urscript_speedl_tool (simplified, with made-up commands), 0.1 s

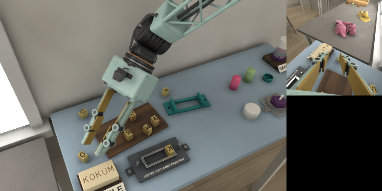R -116 628 406, -47 68 -57, -76 2 65, 42. Camera 717, 2 73 68, 100 -3 0

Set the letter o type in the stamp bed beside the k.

speedl(in_tool([0.041, 0.080, 0.067, 0.15, -0.07, -0.15]), a=5)
rq_move(194)
